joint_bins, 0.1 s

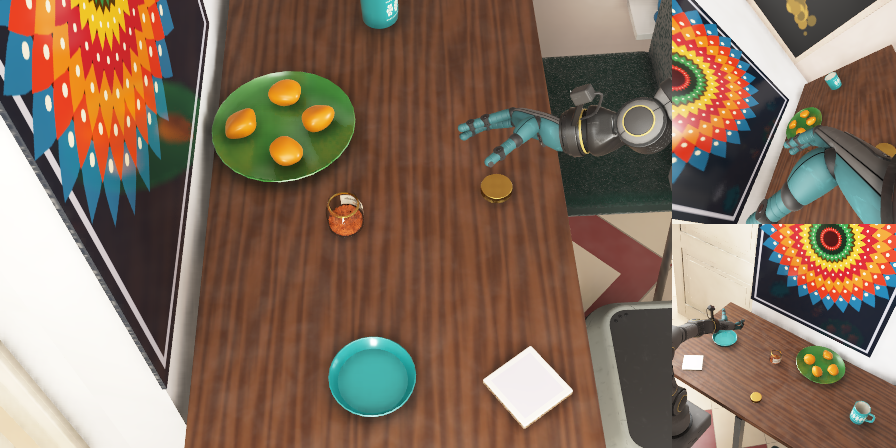R joints -12 -12 6 135 77 -32 44, 509 54 386, 93 35 -15, 27 -88 -38, 81, tips 13 -10 103, 18 89 104, 3 90 105. Torso joints 531. Camera 601 869 1390, 8 -57 -82, -100 -1 -10

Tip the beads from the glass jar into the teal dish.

131 146 125 118 127 127 124 255 128 128 128 128 128 128 128 128 128 128
